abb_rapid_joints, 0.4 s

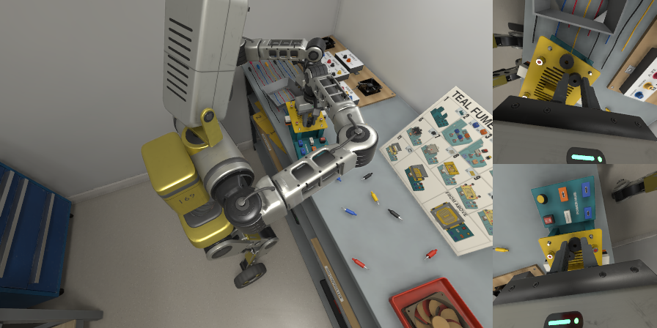R joints 98 4 -95 79 98 -87 3, 444 46 965, 0 0 -100, -95 32 0, 23. L joints 91 31 -85 79 90 -95 -45, 522 157 967, 0 0 -100, 100 -5 0, 23. Torso joints 391. Base. Camera -1 -421 1640, 18 53 -83, 88 -47 -10
T_ROB_R: MoveAbsJ [98.0,4.4,-95.0,79.0,98.5,-87.4,2.6], vmax, fine, tool0;
T_ROB_R: g_MoveTo 23.2;
T_ROB_L: MoveAbsJ [90.8,30.7,-85.4,78.8,89.7,-95.1,-44.9], vmax, fine, tool0;
T_ROB_L: g_MoveTo 23.4;
Set_torso [390.6];
Set_base [0.0,0.0,0.0];

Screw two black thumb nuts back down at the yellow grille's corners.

T_ROB_R: MoveAbsJ [98.1,4.4,-94.9,80.7,98.6,-87.3,-12.3], vmax, fine, tool0;
T_ROB_R: g_MoveTo 0.5;
T_ROB_L: MoveAbsJ [91.2,29.3,-86.3,74.4,89.9,-94.5,-30.9], vmax, fine, tool0;
T_ROB_L: g_MoveTo 0.1;
Set_torso [391.6];
